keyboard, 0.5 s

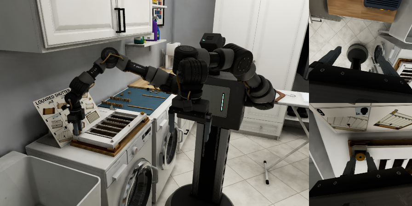R -443 608 1105, 0 100 0, 18 0 98, 30. L 114 357 632, 0 100 0, -88 0 48, 110. Base. Camera 692, 0 37 93, 100 0 0

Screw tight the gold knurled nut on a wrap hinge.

R> q4 x12
